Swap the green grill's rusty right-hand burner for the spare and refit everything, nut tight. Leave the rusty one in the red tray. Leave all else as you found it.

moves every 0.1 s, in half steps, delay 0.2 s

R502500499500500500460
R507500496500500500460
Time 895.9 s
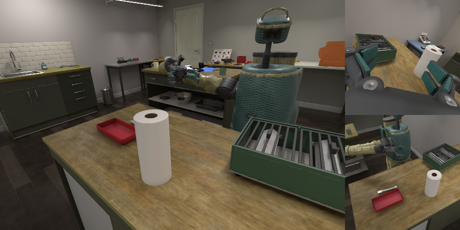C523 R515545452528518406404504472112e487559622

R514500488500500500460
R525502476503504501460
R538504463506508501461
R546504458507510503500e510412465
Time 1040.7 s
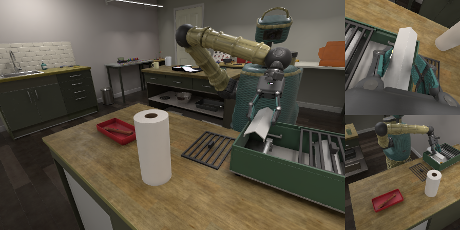C523 R579567384462577448419499558059e523497500

R502520499
R501510502
hold
hold
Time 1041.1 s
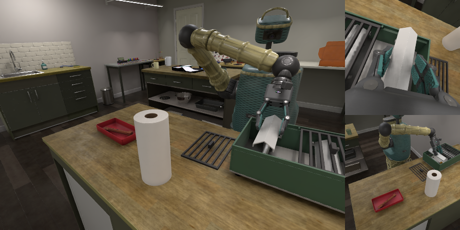C523 R581573383463576447418500558059e524499497

hold
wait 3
R502506499
R503514501
R503530501
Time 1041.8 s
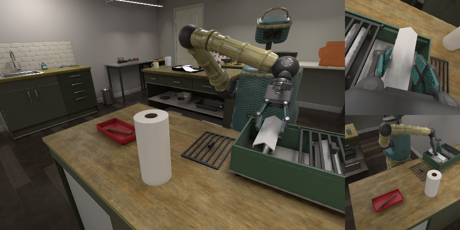C523 R581573383463576447418500558059e524499497

R500542500
R500546500e492520481
R501544502
R501534502
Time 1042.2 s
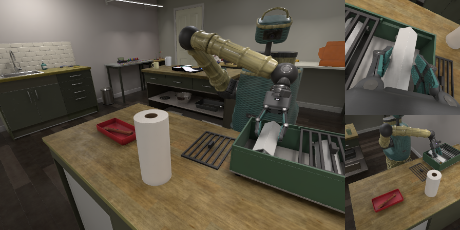C523 R581582383463576447418500558059e523502494

R502524499
R500518500
R500514500
hold
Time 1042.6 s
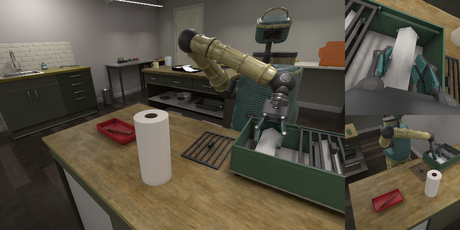C523 R581587383463576447418500558059e522504492

hold
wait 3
R500504500500500500512
R500500500
hold
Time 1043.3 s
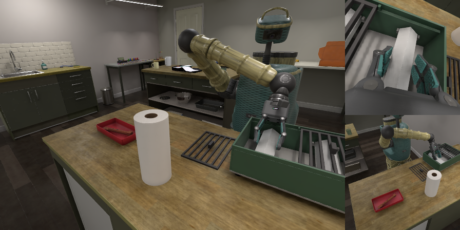C523 R581587383463576447418500558063e523504492

hold
hold
R500488500
R500476500
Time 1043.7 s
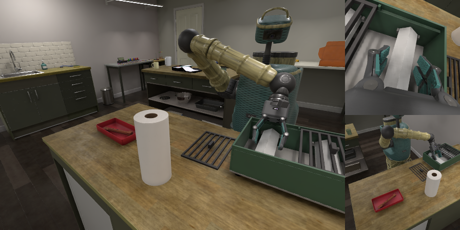C523 R581587383463576447418500558071e523504492

R498456501
R495440503
R484424513
R469418525
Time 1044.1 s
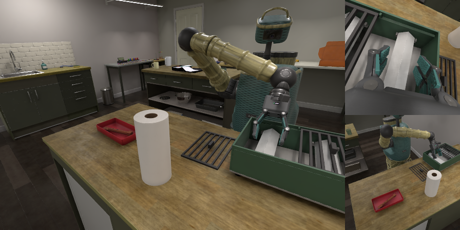C523 R580577383463576447418500558071e523501495

R448432541498500501500
R434452553497500502500
R427480560497500502500
R425500561497500502500e443518581
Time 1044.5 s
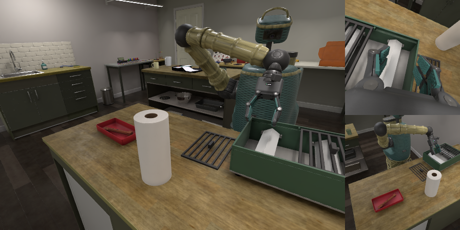C523 R569564393462575446418500557071e516497510

R424522559497502502500e441528574
R427538557
R432552554498500501500
R441562548498500501500
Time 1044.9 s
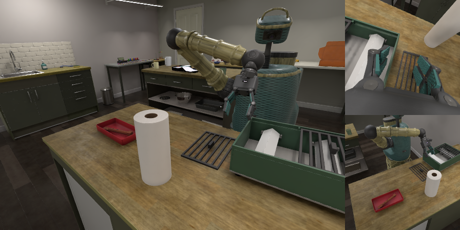C523 R553570406461573444418501558071e504502527

R448568541499500503500
R458570535
R471562526
R480552518
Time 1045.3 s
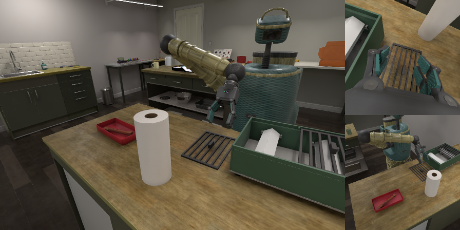C523 R543582414461572443418500557071e495510537

R488536510
R494522506
R498510501
R500502500
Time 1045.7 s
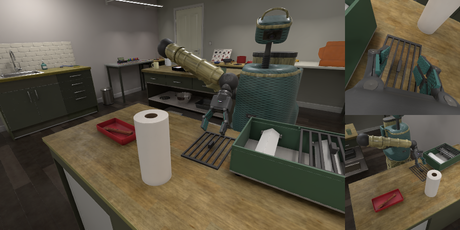C523 R540591417460572443418500557071e492514538

hold
hold
hold
hold
